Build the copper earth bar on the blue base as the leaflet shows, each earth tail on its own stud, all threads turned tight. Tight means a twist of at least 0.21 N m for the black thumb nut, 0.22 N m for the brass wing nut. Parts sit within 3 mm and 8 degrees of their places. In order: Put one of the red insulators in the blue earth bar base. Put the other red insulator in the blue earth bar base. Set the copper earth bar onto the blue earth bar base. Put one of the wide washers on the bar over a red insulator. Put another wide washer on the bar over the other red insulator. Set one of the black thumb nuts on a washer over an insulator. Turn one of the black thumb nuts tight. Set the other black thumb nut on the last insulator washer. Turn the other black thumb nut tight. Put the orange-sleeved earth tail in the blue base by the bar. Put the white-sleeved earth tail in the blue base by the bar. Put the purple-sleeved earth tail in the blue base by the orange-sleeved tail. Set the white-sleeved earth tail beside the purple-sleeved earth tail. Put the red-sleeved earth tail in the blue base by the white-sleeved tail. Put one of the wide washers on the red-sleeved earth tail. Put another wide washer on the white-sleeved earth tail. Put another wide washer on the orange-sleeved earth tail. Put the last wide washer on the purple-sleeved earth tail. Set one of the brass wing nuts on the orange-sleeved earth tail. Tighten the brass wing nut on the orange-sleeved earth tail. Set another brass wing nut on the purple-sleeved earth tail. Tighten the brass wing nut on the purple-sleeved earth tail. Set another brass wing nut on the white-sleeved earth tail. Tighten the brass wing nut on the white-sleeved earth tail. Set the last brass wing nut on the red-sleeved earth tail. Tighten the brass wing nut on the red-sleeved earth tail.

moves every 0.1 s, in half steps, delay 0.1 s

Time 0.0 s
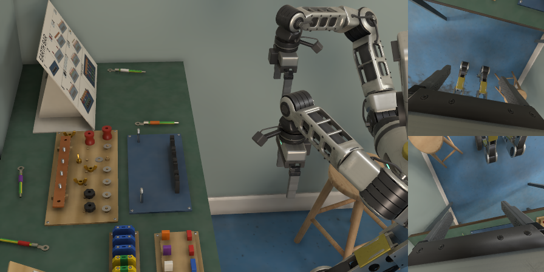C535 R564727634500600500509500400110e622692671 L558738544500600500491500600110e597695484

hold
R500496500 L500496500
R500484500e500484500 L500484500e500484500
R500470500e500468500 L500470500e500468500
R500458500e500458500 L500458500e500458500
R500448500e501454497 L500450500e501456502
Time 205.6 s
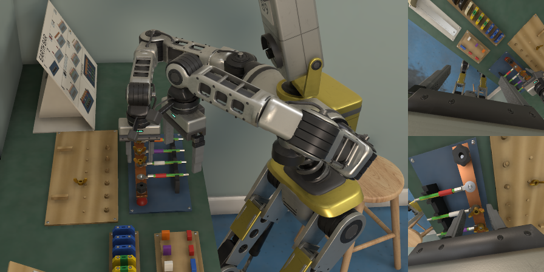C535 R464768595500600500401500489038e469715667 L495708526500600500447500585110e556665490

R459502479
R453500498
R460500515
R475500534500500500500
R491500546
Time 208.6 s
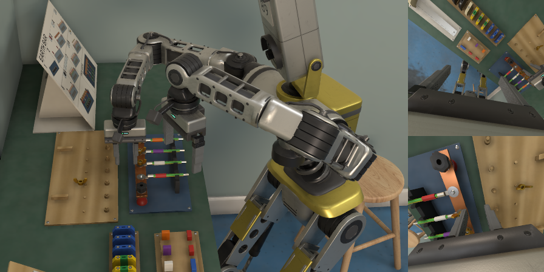C535 R455768597500600500401500489038e469715667 L495708526500600500447500585110e556665490

R526502536
R535502511
R539502488
R529500466
R513500452
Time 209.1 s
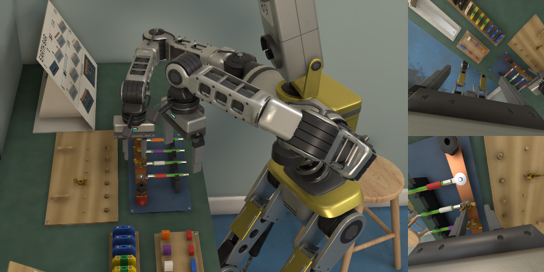C535 R462769600500600500401500489038e471715671 L494708526500600500447500585110e556665490

R492500452e473498453
R474500464
R465500489
R461500512
R471500534
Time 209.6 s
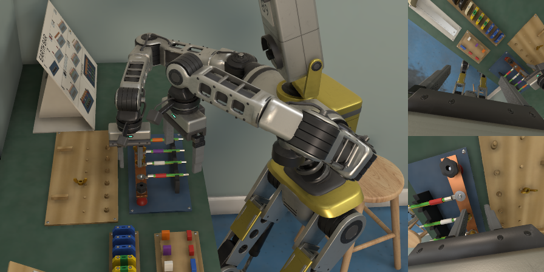C535 R456769594500600500401500489038e468715665 L495708526500600500447500585110e556665490

R486500546
R507500546
R522498536
R517488518
R508480502502506499500
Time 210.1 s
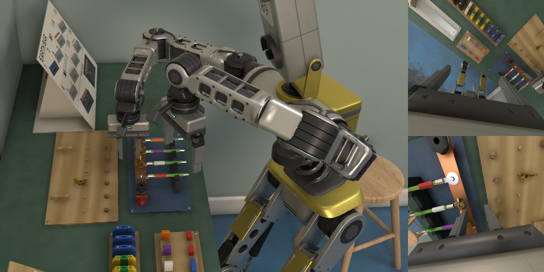C535 R457768603500600500401500489038e473714674 L494708526500600500447500585110e556665490

R523484483500542500500
R545492469500580500500
R540498474500568500500
R518500488500532500500
hold
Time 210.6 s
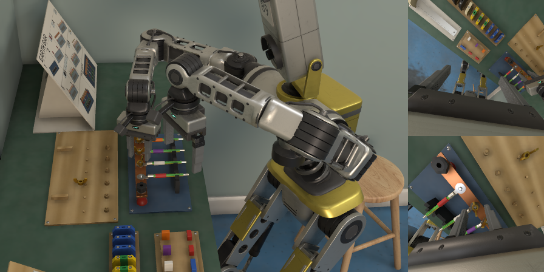C535 R464766598499600500405499532038e471714670 L495708526500600500447500585110e556665490

hold
R500514500499500498500
R498526501499502498462
R498520501500502500500
hold
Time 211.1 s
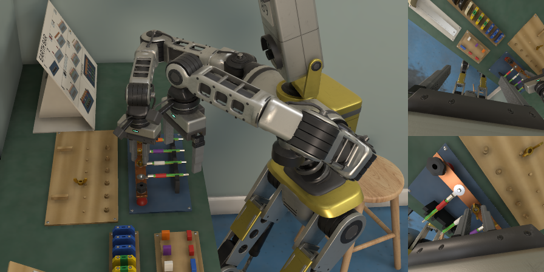C535 R464769598500600500406500534003e471716670 L495708526500600500447500585110e556665490

hold
R500500500500504500500
R500500500500528500500e499492498
R500500500500558500500
R498502501500584500500
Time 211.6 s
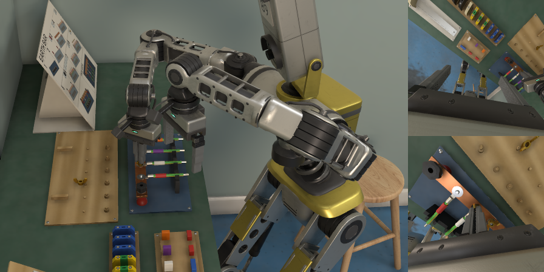C535 R464769598500600500415500553003e471715670 L495708526500600500447500585110e556665490

R498502501500602500500
R500502500500610500500
R500502500500614500500
R500502500500614500500
R500502500500616500500e499496498
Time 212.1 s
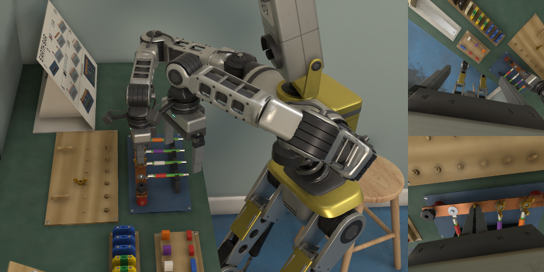C535 R464769598500600500488500599003e471715670 L495708526500600500447500585110e556665490

R500502500500616500500
R500502500500614500500
R500502500500612500500
R500502500500608500500
R499502498500592500500
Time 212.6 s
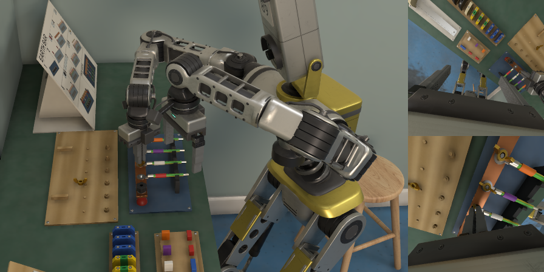C535 R464769598500600500586500552003e471716670 L495708526500600500447500585110e556665490

R499502498500572500500
R499502498500542500500
hold
hold
hold
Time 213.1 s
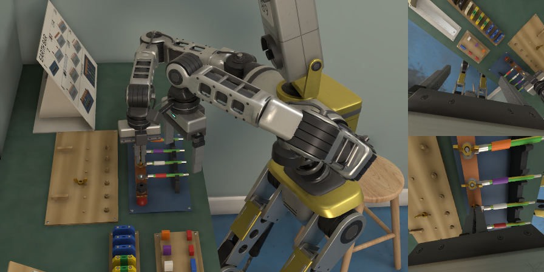C535 R464769598500600500598500521003e471716670 L495708526500600500447500585110e556665490

R499502498500502500540
R499502498500502500540
R499502498500500500540
R500500500500500500511
hold
hold
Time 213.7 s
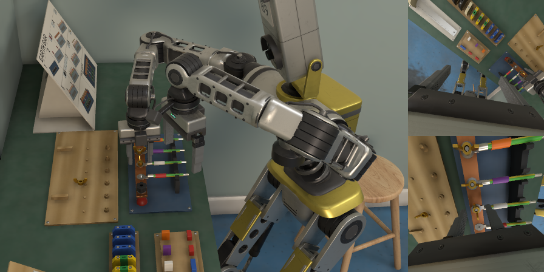C535 R464769598500600500598500520044e471716670 L495708526500600500447500585110e556665490

R500500500500476500500e500492504
R500500500500434500500
R500498500500404500500
R500500500500396500500
R500500500500394500500
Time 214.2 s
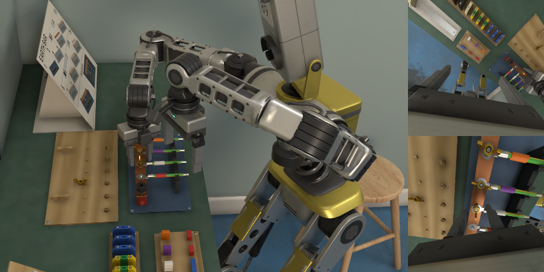C535 R464769598500600500576500565044e471715670 L495708526500600500447500585110e556665490

R500500500500394500500
R500500500500394500500e500496500
R500500500500394500500
R500500500500394500500
R500500500500394500500
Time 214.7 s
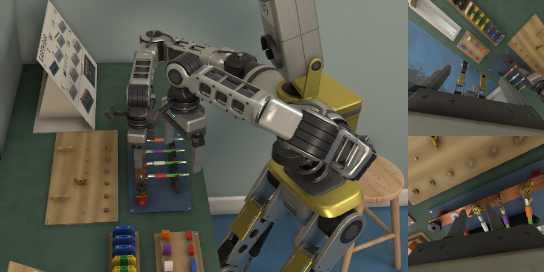C535 R464769598500600500488500599044e471715670 L495708526500600500447500585110e556665490

R500500500498394501500
R500500500500394500500e500494504
R500500500500394500500
R500500500500394500500
R500500500500394500500
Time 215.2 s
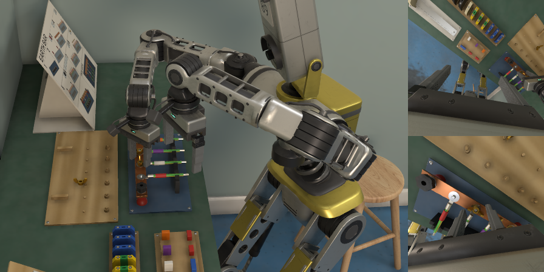C535 R464769598500600500416500554044e471715670 L495708526500600500447500584110e556665490

R500500500500394500500
R500500500500418500460
R500500500500460500460
R500500500500490500477
hold
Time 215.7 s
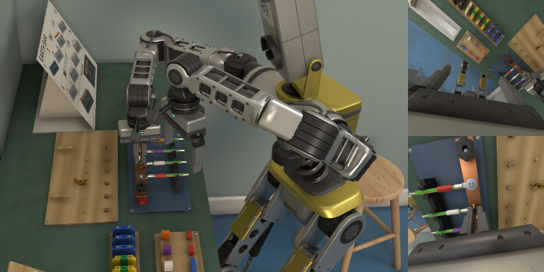C535 R465769598500600500402500480004e471715670 L495708526500600500447500585110e556665490

R498500501500508500500
R498500501500524500500
R498500501500536500500
R498500501500540500500
R498500501500532500500
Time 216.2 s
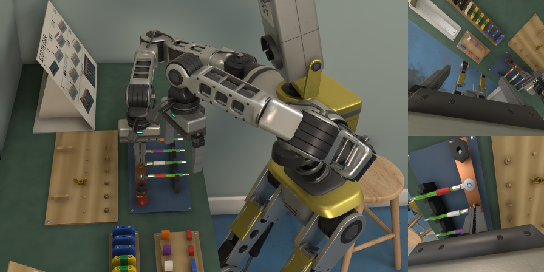C535 R464769598500600500400500493003e471715670 L495708526500600500447500585110e556665490

R498500501500518500500
hold
hold
R498500501500504500523
hold
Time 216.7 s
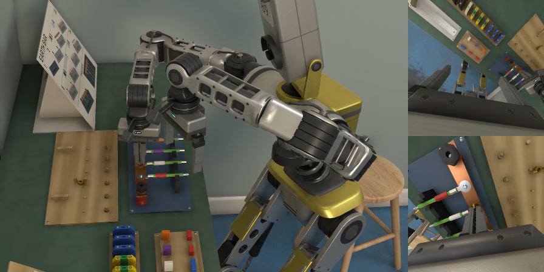C535 R464769598500600500400500506004e471716670 L495708526500600500447500585110e556665490

R500500500
hold
hold
hold
R502486499e499488503
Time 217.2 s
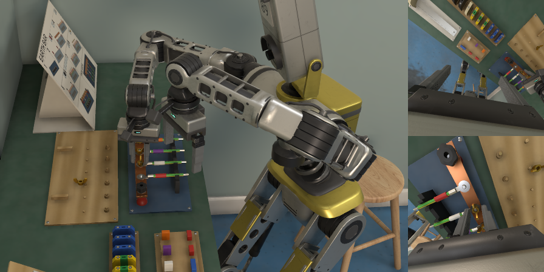C535 R464769598500600500400500508027e471716670 L495708526500600500447500585110e556665490

R497472499500496500500
R477468494500472500500
R451474490500444500500
R425486483500418500500
R407498479501402502500
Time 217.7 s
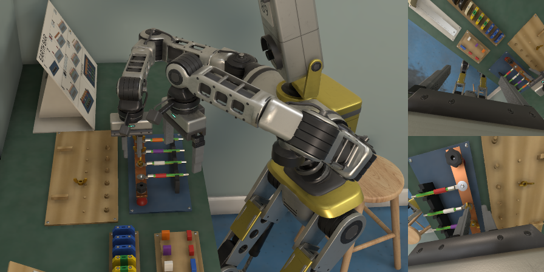C535 R455763596500600500404500471027e469713667 L495708526500600500447500585110e556665490

R399510477500396500500
R399516477500394500500
R399524477498394501500e478500451
R405530479499396503500
R423536482499408503500
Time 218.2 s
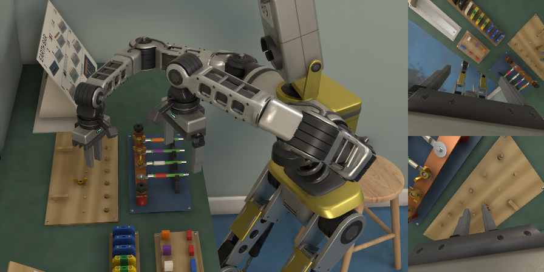C535 R428768590501600500469500405027e463714654 L495708526500600500447500585110e556666490

R446542488501426502500
R470536495501458502500
R490526498
R500514500498498501500
hold
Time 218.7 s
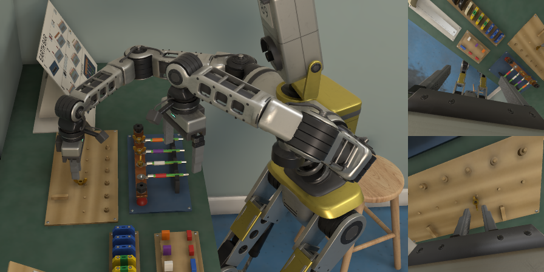C535 R421775589500600500504500400027e461717648 L495708526500600500447500585110e556666491

R500500500
hold
R500502500
R499514498501496502500
R501528497501494502500
R501526497500496500500
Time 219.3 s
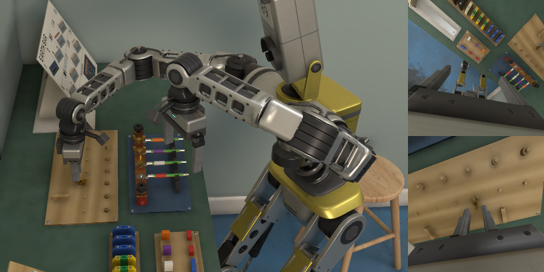C535 R421778588499600500506500400027e461719648 L495708526500600500447500585110e556666491

R500516500500498500500
hold
hold
R500500500500500500474
hold
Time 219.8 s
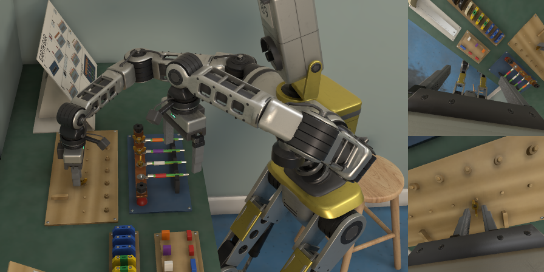C535 R421780588499600500507500400022e461719648 L495708526500600500447500585110e556666491

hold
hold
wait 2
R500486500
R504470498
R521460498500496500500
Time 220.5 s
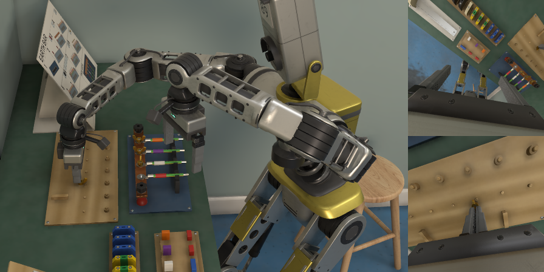C535 R421780588499600500507500400003e461719648 L494708526500600500447500585110e556666491

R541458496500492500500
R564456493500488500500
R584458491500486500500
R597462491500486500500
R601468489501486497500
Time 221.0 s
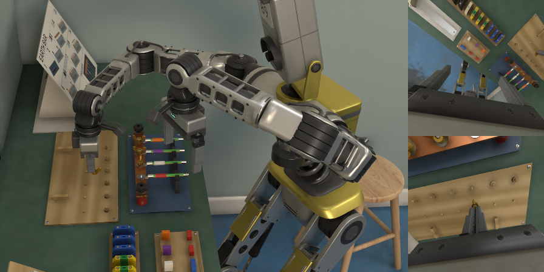C535 R437767587498600500516500401003e463715655 L495708526500600500447500585110e556666491

R603474488501486497500
R598480488502486499500
R582494492500488500500
R562510494499490498500
R532520496
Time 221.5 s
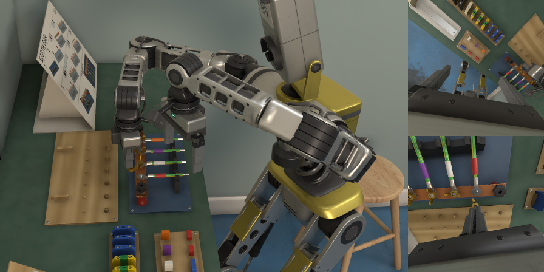C535 R460762584498600500528501404003e463714656 L495708526500600500447500585110e556666490

R510520497
R502512499
hold
hold
R502506499502500492500
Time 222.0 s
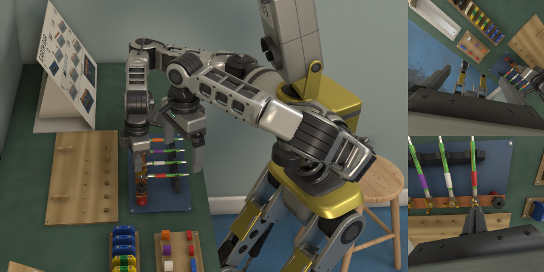C535 R464765584499600500530500404003e463715656 L495708526500600500447500585110e556666490

R502506499507500483500e495496491
R502504499509500475500
R500502500508500473500
R498500501508500473500
R500496500508500473500
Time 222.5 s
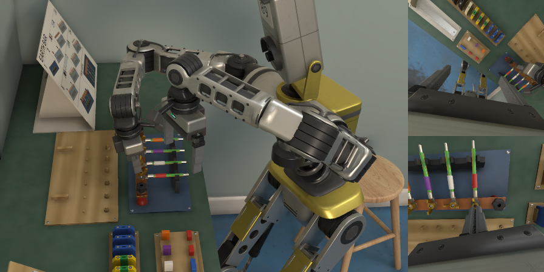C535 R464766584517598506530501404003e462715653 L495708526500600500447500585110e556666490

R500500500507500478500
R500506500503500489500
R500512500
R500512500
R500512500
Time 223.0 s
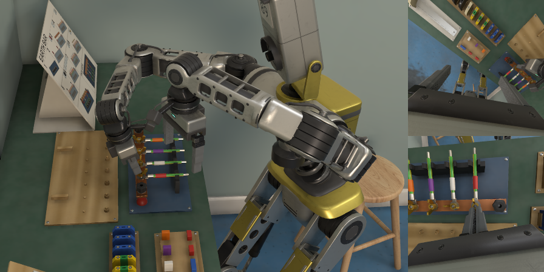C535 R464767584529595510530501405003e461716649 L495708526500600500447500585110e556666491

R500514500
hold
R500500500
hold
hold
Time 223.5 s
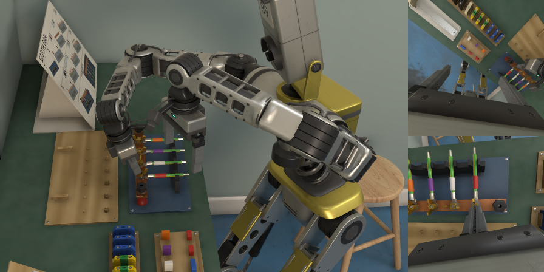C535 R464767584529595510530501405003e461716649 L494708526500600500447500584110e556666490

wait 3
R500496500
R500494500
R500490500
R500488500
hold
hold
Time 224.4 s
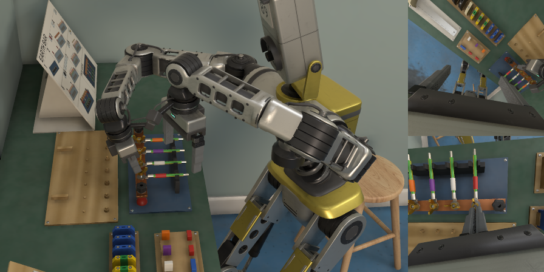C535 R464765584529595509530500405003e461716649 L495708526500600500447500585110e556666491

hold
hold
hold
R500504500
R500506500
R500510500
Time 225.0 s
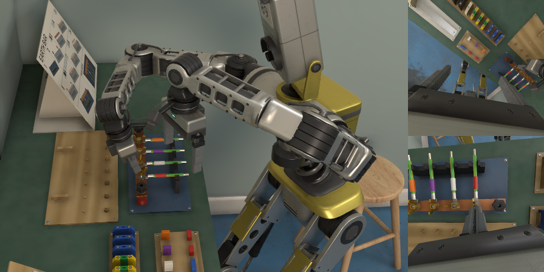C535 R464766584529595510530501405003e461716649 L495708526500600500447500585110e556666491

R500512500
R500508500
R500506500
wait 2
R500500500
R500496500
R500490500
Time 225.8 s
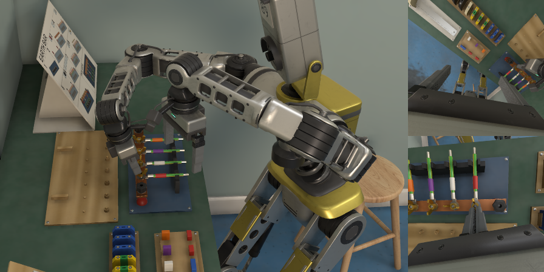C535 R464767584529595510530501405003e461716649 L495708526500600500447500585110e556666490

R500488500
R500486500
hold
hold
R500502500502500499500
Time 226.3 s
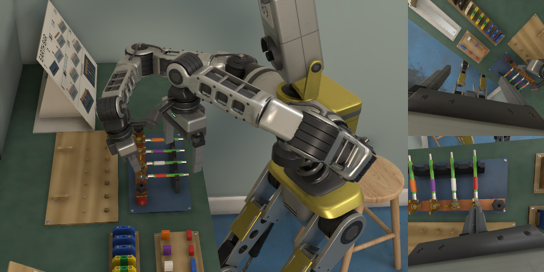C535 R464765584529595509530500404003e461716649 L495708526500600500447500585110e556666491

hold
R500502500
R500506500
R500510500
R500510500
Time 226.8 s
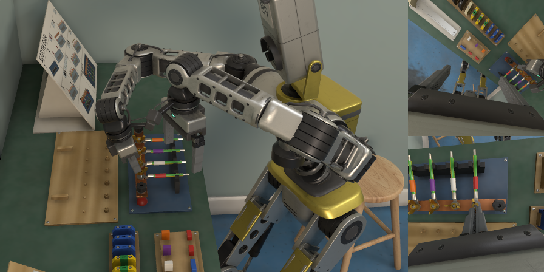C535 R464766584529595510530501404003e461716649 L495708526500600500447500585110e556666491

R500510500
R500508500
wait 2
R500502500
R500496500
R500492500
R502488499
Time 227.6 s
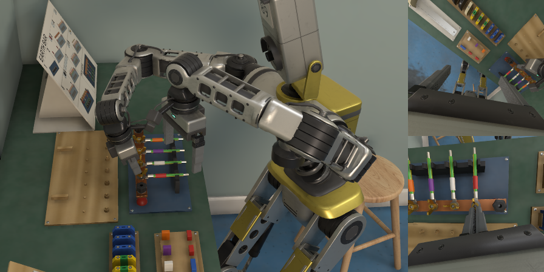C535 R464767584529595510530501405003e461717649 L494708526500600500447500585110e556666490

hold
hold
hold
hold
hold
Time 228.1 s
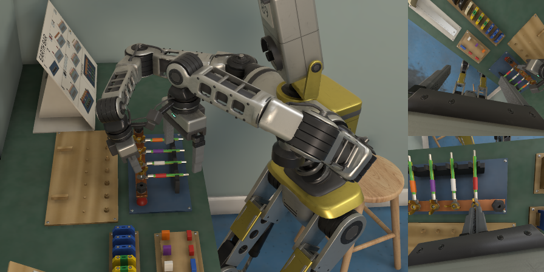C535 R464765584529595510530501404003e461716649 L495708526500600500447500585110e556666491

hold
hold
R501504502
R501508502
R499510503
R498510501
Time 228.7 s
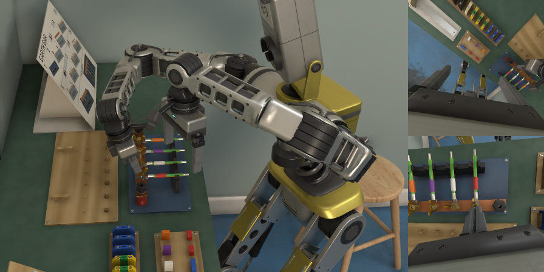C535 R464766584529595510530501405003e461716649 L495708526500600500447500585110e556666490

R500506500
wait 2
R500500500
R501494502
R501488502
R501484502
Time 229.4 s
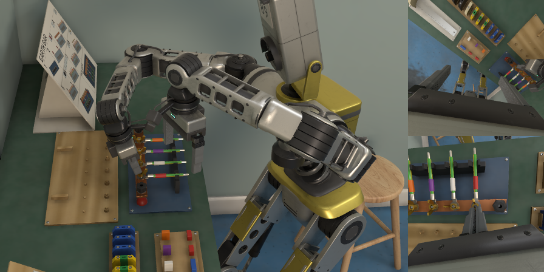C535 R464767584529595510530501404003e461717649 L494708526500600500447500585110e556666490

hold
hold
hold
hold
hold
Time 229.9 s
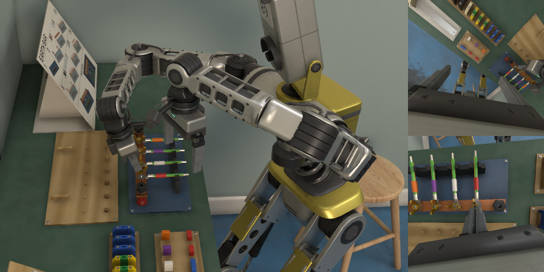C535 R464765584529595510530501404003e461716649 L494708526500600500447500585110e556666491

R499504498
R497510495
R498512496
R499512498
R500510500
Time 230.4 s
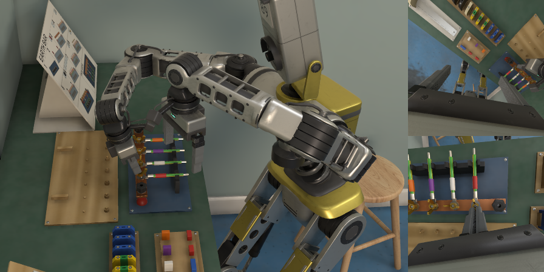C535 R464766583529595510530501405003e461717649 L495708526500600500447500585110e556666490

hold
hold
hold
R502498499
R500490500
R500484500
